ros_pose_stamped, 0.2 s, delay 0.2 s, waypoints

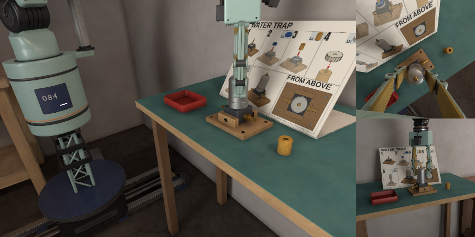R 802 444 125, 0 0 -100, 72 -70 0, 68. Camera 1244 -16 330, -78 45 -43, 53 84 -9
pose: {position: {x: 0.8020, y: 0.4445, z: 0.1250}, orientation: {x: 0.921, y: 0.389, z: 0.000, w: 0.001}}
gripper: {position: 0.0682}

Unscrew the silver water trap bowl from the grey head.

pose: {position: {x: 0.8019, y: 0.4445, z: 0.1248}, orientation: {x: 0.920, y: 0.393, z: 0.000, w: 0.001}}
gripper: {position: 0.0435}
